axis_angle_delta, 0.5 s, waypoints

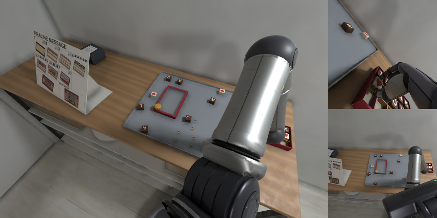R 80 -608 831, 8 -22 -97, 32 -92 24, 14, tips 13 20 104, 13 57 105, 5 37 56, -8 35 50. Base. Head -46 52. Camera 102 -57 1426, 43 -44 -78, -72 -70 0

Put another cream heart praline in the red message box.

position: 0.0 0.0 1.2; gripper: 2.2; thumb: 0.0 -0.6 0.0; index: 0.0 0.6 0.0; middle: 0.0 0.0 0.0; ring: 0.0 0.0 0.0
